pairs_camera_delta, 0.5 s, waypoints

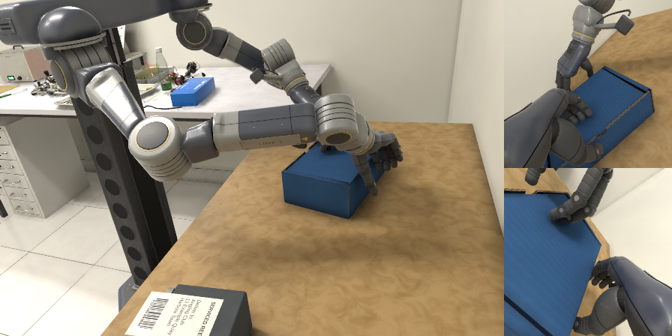R 264 19 819, 43 79 43, 42 -60 68, 64, tips 15 7 125, 21 87 125, 4 86 125, -13 87 121, -27 89 109. L 146 -56 920, 10 96 27, -65 -15 75, 48, tips 15 -15 125, 21 -78 126, 4 -79 125, -12 -79 122, -27 -81 110. Base. Camera 1246, -12 -88 -46

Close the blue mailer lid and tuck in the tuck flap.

R: position x=+1 y=+1 z=+0 grip=-1 thumb thumb_x=+0 thumb_y=+0 thumb_z=+0 index index_x=+0 index_y=+0 index_z=+0 middle middle_x=+0 middle_y=+0 middle_z=+0 ring ring_x=+0 ring_y=+0 ring_z=+0 little little_x=+0 little_y=+0 little_z=+0 | L: position x=+0 y=+4 z=+3 rotation rx=+0.5 ry=-0.4 rz=+0.6 grip=-1 thumb thumb_x=+0 thumb_y=+0 thumb_z=+0 index index_x=+0 index_y=+0 index_z=+0 middle middle_x=+0 middle_y=+3 middle_z=+1 ring ring_x=+0 ring_y=+0 ring_z=+0 little little_x=+0 little_y=+0 little_z=+0 | base forward=+0 left=+0 turn_left=+0.0
